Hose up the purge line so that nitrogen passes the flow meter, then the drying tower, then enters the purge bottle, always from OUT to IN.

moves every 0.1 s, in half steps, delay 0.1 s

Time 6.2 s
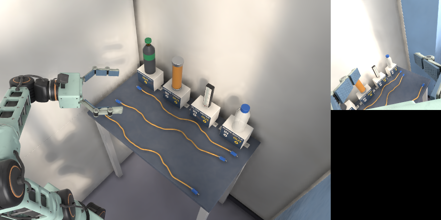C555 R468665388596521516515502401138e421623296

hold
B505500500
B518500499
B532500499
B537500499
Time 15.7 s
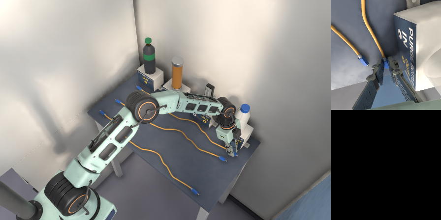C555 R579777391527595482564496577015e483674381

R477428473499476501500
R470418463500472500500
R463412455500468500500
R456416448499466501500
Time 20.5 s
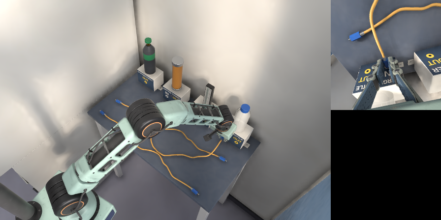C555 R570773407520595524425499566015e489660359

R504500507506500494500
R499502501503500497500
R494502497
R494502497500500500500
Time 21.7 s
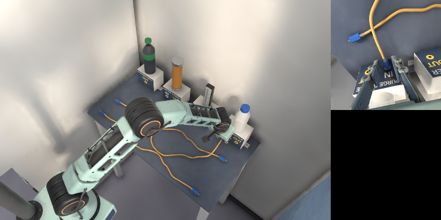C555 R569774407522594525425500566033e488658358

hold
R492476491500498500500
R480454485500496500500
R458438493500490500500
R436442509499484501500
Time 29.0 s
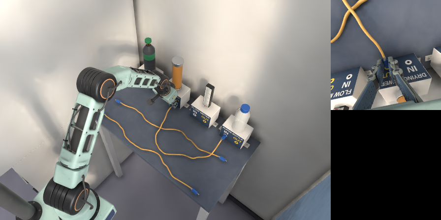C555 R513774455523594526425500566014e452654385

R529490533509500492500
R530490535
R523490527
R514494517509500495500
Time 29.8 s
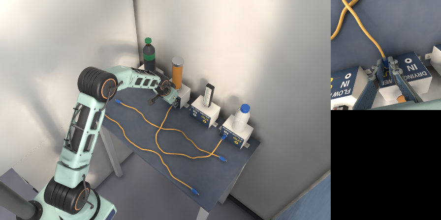C555 R514774456525593528425500566014e452653385

hold
hold
R496498496500500500518
hold
hold
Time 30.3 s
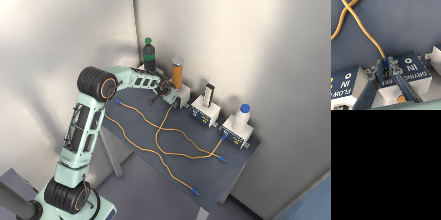C555 R513774456525593528425500566024e452652385

hold
hold
hold
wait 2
R493480490500502500500
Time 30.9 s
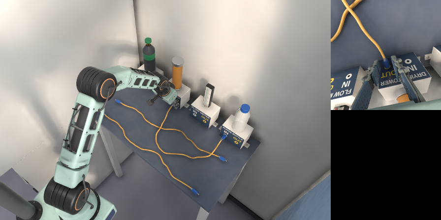C555 R513774456525593528425500566033e452652385

R488458479499508501500
R491444464499520501500e452466482
R502448453499530501500
R518462447500534500500
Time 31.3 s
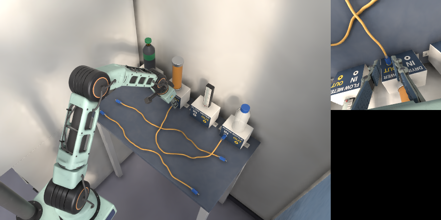C555 R511765450527593525433499574033e444646380

R537478440497536500500
R545492440497536500500
R551498443499534501500
R551502443499534501500
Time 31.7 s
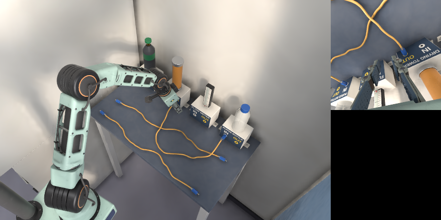C555 R519760437532593517454500589033e442644379

R552500442500536500500
R549500442500536500500
R551500440499534501500
R552500442499534501500
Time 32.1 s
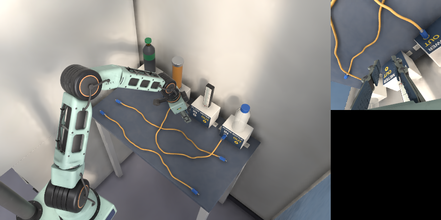C555 R530760424535594508479500598033e444646381

R551500443500536500500
R551502440500536500500
R551500440499536501500
R552500442499534501500
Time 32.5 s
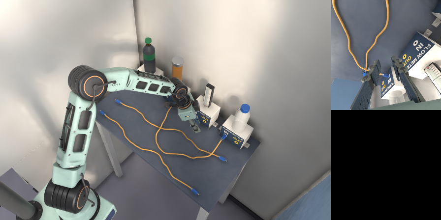C555 R541760411535594498506499600033e449649383

R552500442500534500500
R552504442500534500500
R552506442500536500500
R552512445500536500500
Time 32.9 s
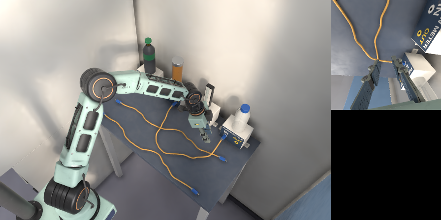C555 R552761399532594489532500595033e456655385

R552520447500534500500
R548526457500528500500
R537528467500522500500
R522518482500512500500
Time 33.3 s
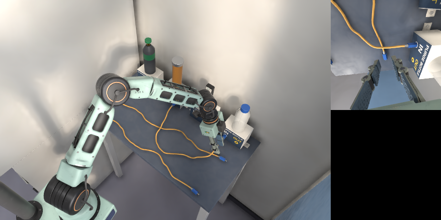C555 R563765388528594482554500584033e466663386

R506506494
hold
hold
R503522500
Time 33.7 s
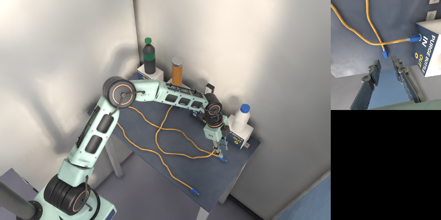C555 R564767387527594481556500583033e466664386

R506542497
R506550497
R506544497
R503536500
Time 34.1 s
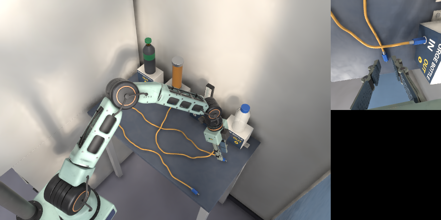C555 R565775386527594481556500583033e470668388

R503528497
R501514499
R501506499
R500502500
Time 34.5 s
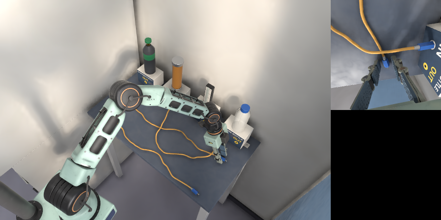C555 R566780386527594481556500583033e471671388

R500502500500500500468
hold
hold
hold
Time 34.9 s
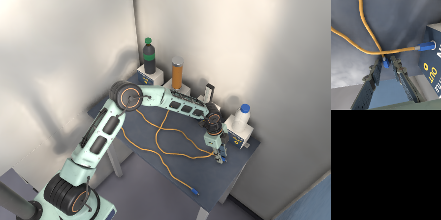C555 R566780386527594481556500583018e471671388

hold
hold
hold
hold
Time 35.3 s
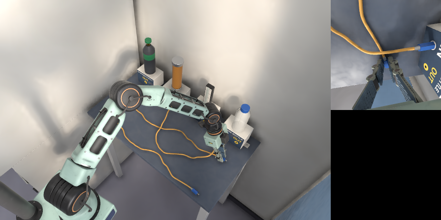C555 R566781386527594481556500583015e471671388

hold
hold
R501482501500492500500
R504466504500484500500
R503458506500474500500
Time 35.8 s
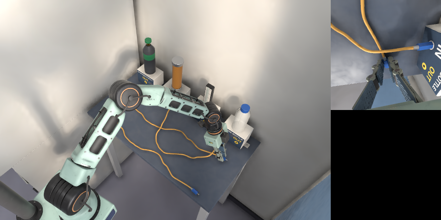C555 R566777386529594483551500586015e470668387

R503460506500468500500
R501456507500466500500e489458474
R498456507500464500500
R496458507500464500500
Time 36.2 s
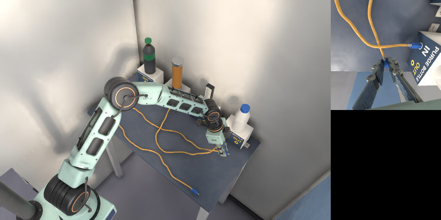C555 R566768388532594491528500596015e468659381

R494458508500464500500
R487460510501466501500
R483462511500464500500
R480466511500464500500
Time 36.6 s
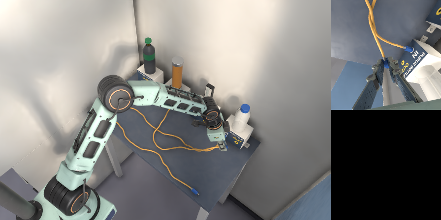C555 R564759390534594500501500600015e466649372

R477470514499466501500
R474476519499464501500
R470484523501464501500
R471492525501464501500
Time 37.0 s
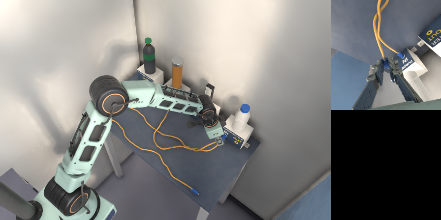C555 R558754394533594509474500597015e464643365

R470500526500464500500
R473504529500466500500
R474508531501466501500
R475510529500464503500
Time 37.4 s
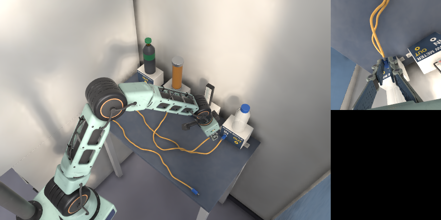C555 R552755400529594517449500586015e464640360

R475514529500464500500
R477516531500464500500
R477520533500466500500
R472530546501478501500
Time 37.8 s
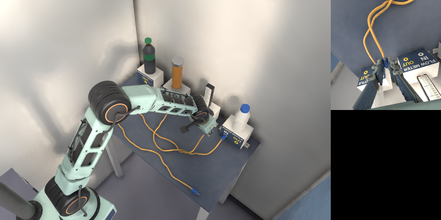C555 R547758407523594524428500569015e467641358

R465542562501488501500
R472550563
R486554555
R501546535
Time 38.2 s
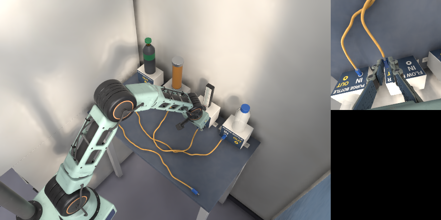C555 R542768419521594525424500565015e470647365

R508536523
R507518510
hold
hold
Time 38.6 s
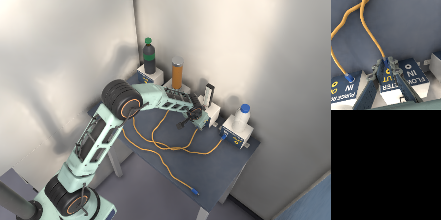C555 R543773422521594525425499566015e472650368

hold
hold
R503500503
R507502507
R508502509
